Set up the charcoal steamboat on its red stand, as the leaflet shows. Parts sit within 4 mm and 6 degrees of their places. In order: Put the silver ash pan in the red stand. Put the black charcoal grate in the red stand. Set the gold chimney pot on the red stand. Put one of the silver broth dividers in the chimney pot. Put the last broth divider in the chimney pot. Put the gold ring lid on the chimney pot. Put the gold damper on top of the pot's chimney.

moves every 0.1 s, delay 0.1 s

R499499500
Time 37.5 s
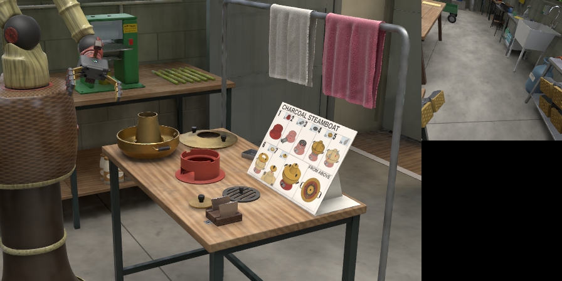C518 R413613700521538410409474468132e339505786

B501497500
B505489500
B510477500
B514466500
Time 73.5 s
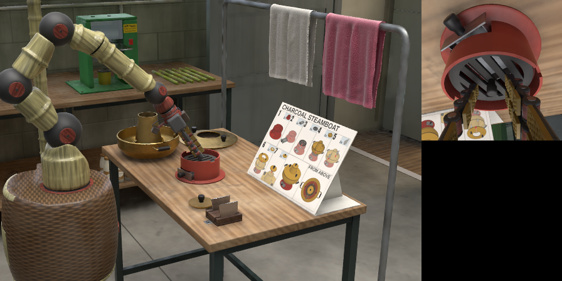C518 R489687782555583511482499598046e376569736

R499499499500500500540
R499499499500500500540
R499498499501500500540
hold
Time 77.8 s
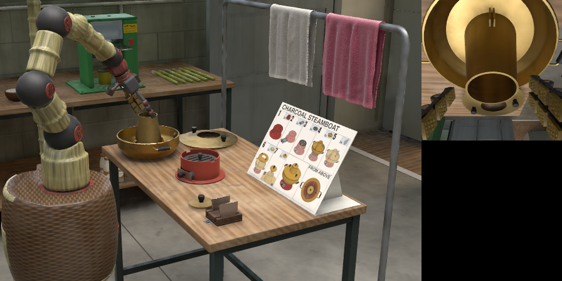C518 R434667845542586529446499584108e375564735

hold
R499498499
hold
R499499499500500500460
R499499499500500500460
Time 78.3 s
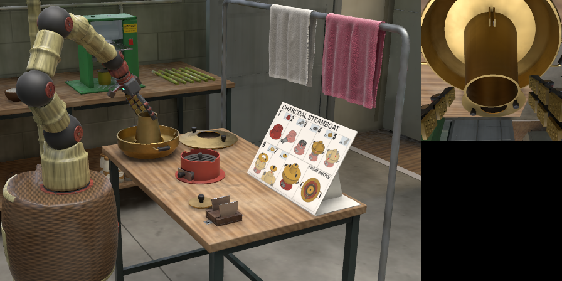C518 R435668845542586529446499584108e375564736

R499498499500500500460
hold
hold
R500498499500500500460
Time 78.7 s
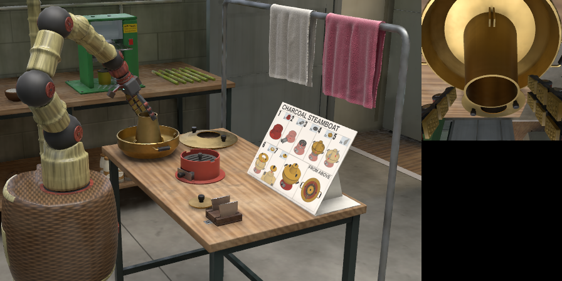C518 R435668845542586529446499584102e376564736

R500498499500500500460
R499498498500500500460
R499499498500500500490
R499499498500500500490
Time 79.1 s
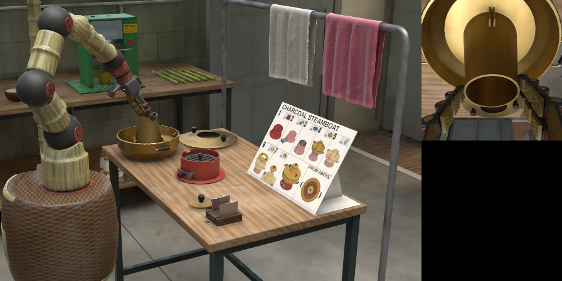C518 R435668845542586528446499584079e376564736

R499499498500500500490
hold
R500497498
R501487497
R505475493
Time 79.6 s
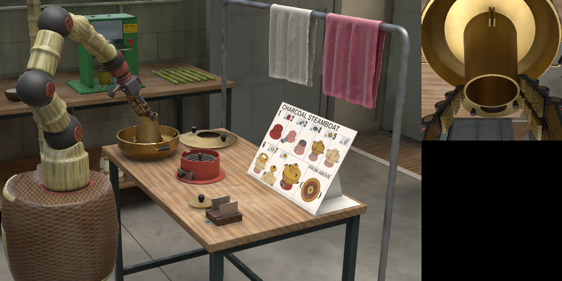C518 R435668845542586529446499584079e376564736

R514462486501498500500
R521456475502497499500
R526460468501496499500
R528467465500496499500
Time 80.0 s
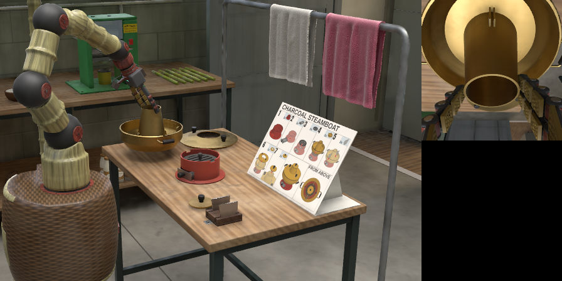C518 R441657839540586530443498582079e372561729

R529473465500495499500
R530474465500495498500
R531476463500496498500
R531479461500496499500
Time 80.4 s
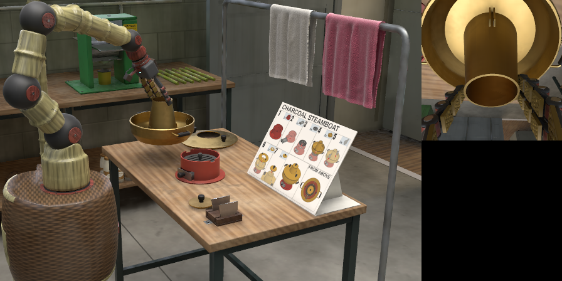C518 R454646824537586534435497576079e365559722

R531481461500495499500
R532483460500496498500
R532486459499498498500
R531489459
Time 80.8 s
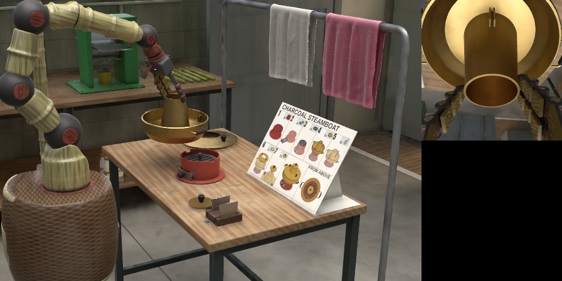C518 R468640808534586538429497570079e360558725

R531493459
R530498460500501498500
R526503465500501499500
R520506471
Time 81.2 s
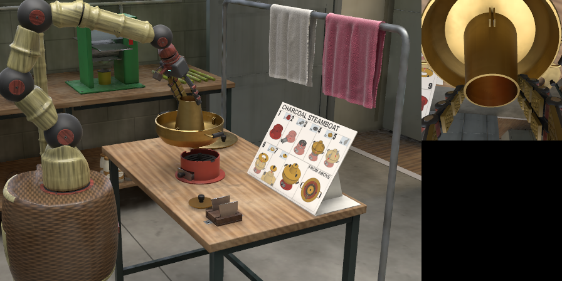C518 R484639789535586538428498569079e364558732

R512507480
R507506488
R501501494
R499497497
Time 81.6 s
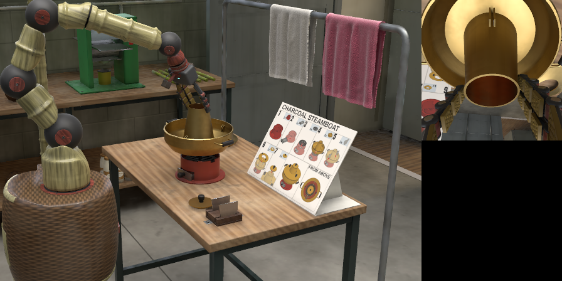C518 R490643782535586537429499570079e367558734

hold
hold
R500497497
R502498496
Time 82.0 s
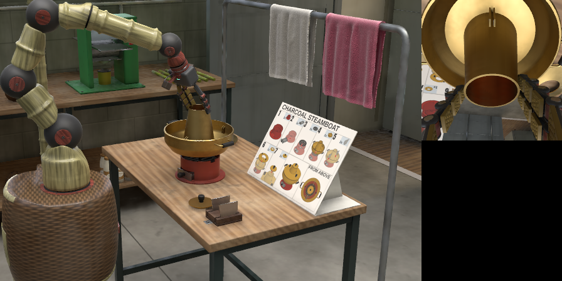C518 R490643782535586537429499570079e367558734

R502500495
R501501496
R500503497
R499504498
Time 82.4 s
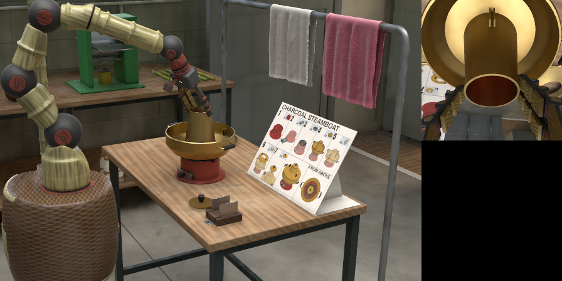C518 R491646781535586537429499570079e369558734

R498505498
R498504499500500500500
R498503500499500499500
R498502501
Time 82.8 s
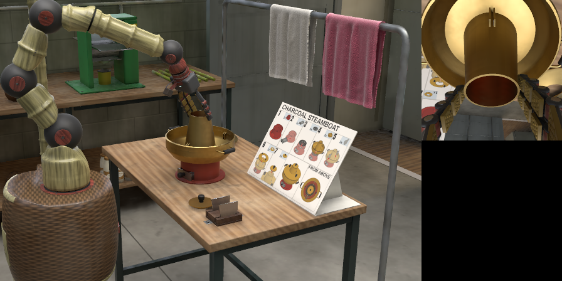C518 R491650781535586537429499570079e369559734

hold
R498496498500500500500
R498496498
Re501507500
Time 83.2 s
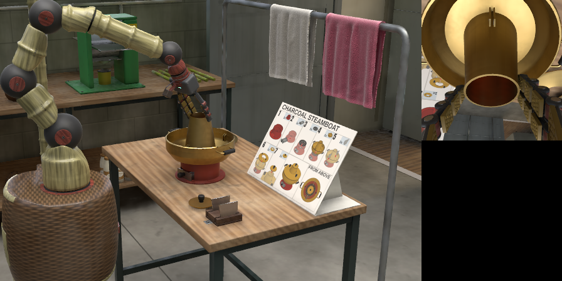C518 R491651781536586536429501570079e369559734

hold
hold
R499499499500500500515
hold
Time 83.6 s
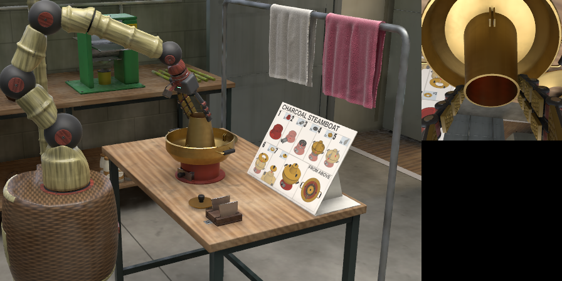C518 R491651781536586535429501570079e369559734

hold
hold
hold
hold
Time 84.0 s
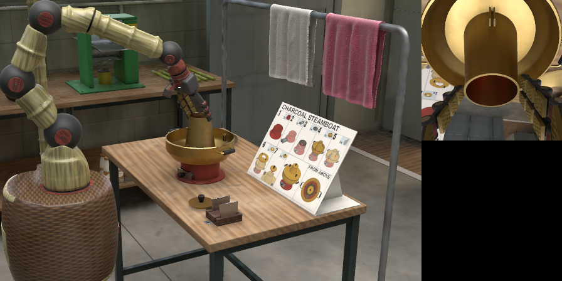C518 R491651781536586535429501570088e369559734

hold
hold
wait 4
R499497498
R497488496
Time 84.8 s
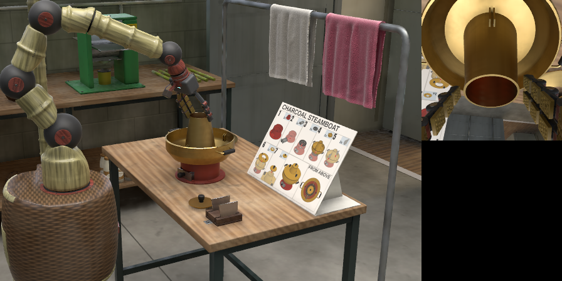C518 R490651781536586535429501570094e369560734

R495478492
R496474480
R499477467
R504489456
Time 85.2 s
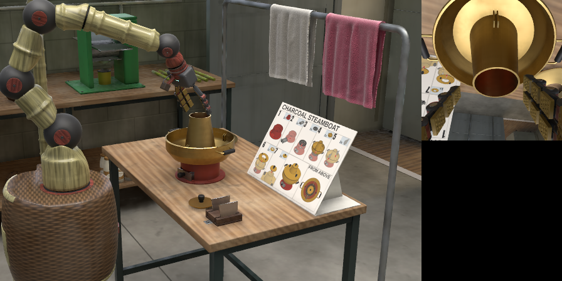C518 R489642775536586535429501570094e365559734

R508501451
R510510450499501501500
R510514450498502503500
R510516450495504506500
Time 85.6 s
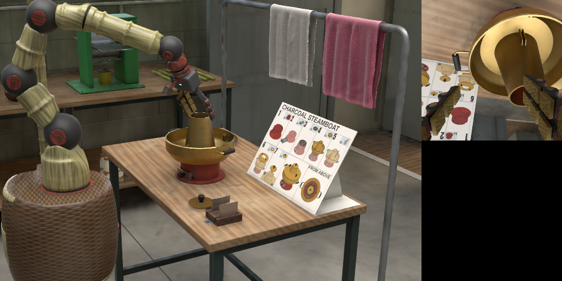C518 R493644755535587535429500571094e367558736

R510518450492507508500
R510520451491508510500
R509521452490508511500
R510522453490509511500
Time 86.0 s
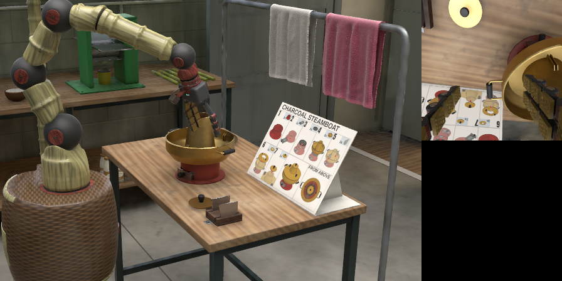C518 R498652734526594523436499577094e380558735

R510523453491509511500
R510524453492508511500
R510524454492508511500
R510525456492508511500
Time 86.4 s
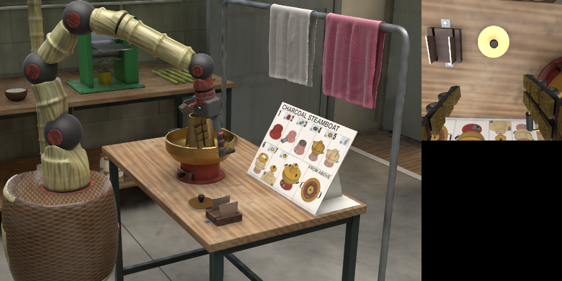C518 R503662713512599509446499584094e397559731

R509525458493507510500
R508524464495504506500
R506521472
R503516482
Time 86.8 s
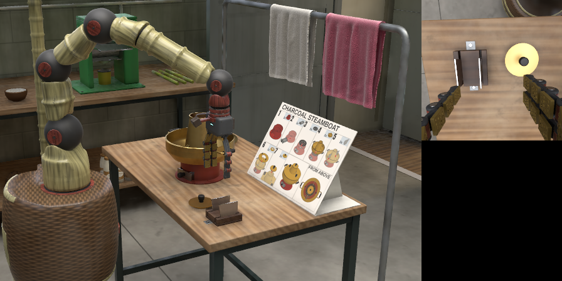C518 R508673697500600501453499588094e413564724

R501511489
R501505495
hold
hold
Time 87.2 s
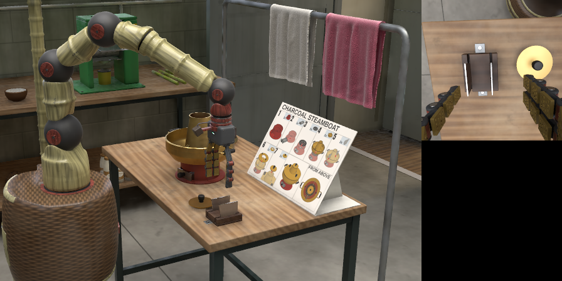C518 R509677692501600501453500588094e417567722

hold
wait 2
R499499502
hold
R498498502
